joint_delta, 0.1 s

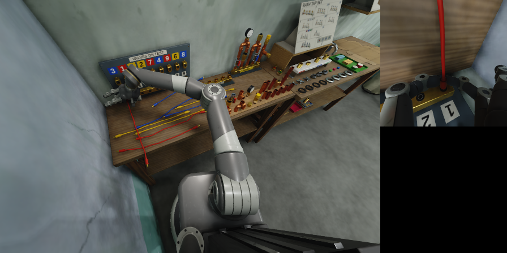R joints 6 85 92 77 -111 72 -51, 684 486 52, 26 48 -84, -28 87 41, 12, tips 0 -19 157, 30 118 163, 0 16 161, -30 117 163. Torso joints 635. Base. Camera 11 149 692, 56 -6 -83, -11 -99 0

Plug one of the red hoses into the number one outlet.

R500500500499500500500488t500501499i500507494m500496497r500508494 B500500500
